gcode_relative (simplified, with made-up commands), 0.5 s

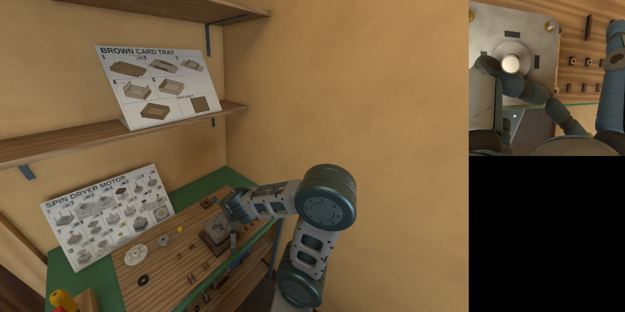R 477 -45 100, 39 -12 -91, -31 -95 0, 3, tips 0 -11 128, 103 0 154, 0 11 127, -100 0 155. Base. Camera 24 129 731, 80 -33 -50, -38 -93 0

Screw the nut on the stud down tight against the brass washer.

G91 G1 X0.3 Y0.9 Z0.5 A0.0 B-0.1 C9.7 S10.1
M100 (thumb) 0.0 -10.0 5.2
M100 (index) 1.7 0.0 0.0
M100 (middle) 0.0 12.7 7.9
M100 (ring) -1.4 0.0 -1.2
